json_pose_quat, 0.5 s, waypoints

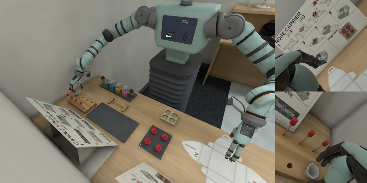R 499 -524 874, 0 1 -100, 93 -36 0, 39, tips 13 14 104, 20 65 105, 5 66 105. L 450 400 982, 0 0 -100, -100 0 0, 81, tips 13 10 103, 18 -89 104, 3 -89 105. Base. Camera 813 236 1467, -60 -43 -67, -56 83 -3
{"right": {"position": [0.499, -0.524, 0.874], "rotation": [0.003, -0.825, -0.566, -0.002], "gripper": 0.039, "thumb": [0.013, 0.014, 0.104], "index": [0.020, 0.065, 0.105], "middle": [0.005, 0.066, 0.105]}, "left": {"position": [0.450, 0.400, 0.982], "rotation": [0.001, 0.707, -0.707, -0.001], "gripper": 0.081, "thumb": [0.013, 0.010, 0.103], "index": [0.018, -0.089, 0.104], "middle": [0.003, -0.089, 0.105]}, "base": [0.000, 0.000, 0.000]}

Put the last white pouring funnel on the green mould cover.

{"right": {"position": [0.509, -0.531, 0.870], "rotation": [-0.001, -0.826, -0.564, 0.000], "thumb": [0.013, 0.013, 0.104]}, "left": {"rotation": [-0.002, 0.707, -0.707, 0.000]}}
